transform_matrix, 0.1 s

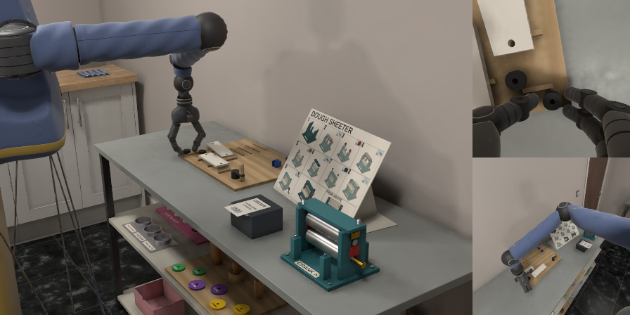R 625 225 36, -1 0 -100, -100 0 1, 37, tips 0 -30 176, 15 29 178, -15 29 178. Base. Camera 195 -2004 812, 26 90 -34, 96 -28 -3
matrix: -0.001 -1.000 -0.007 0.625 -1.000 0.001 0.002 0.225 -0.002 0.007 -1.000 0.036; gripper: 0.037; thumb: 0.000 -0.030 0.176; index: 0.015 0.029 0.178; middle: -0.015 0.029 0.178
base: 0.000 0.000 0.000

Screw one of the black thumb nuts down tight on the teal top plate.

matrix: -0.002 -1.000 -0.005 0.626 -1.000 0.002 0.003 0.225 -0.003 0.005 -1.000 0.033; gripper: 0.036; index: 0.015 0.028 0.178; middle: -0.015 0.027 0.178
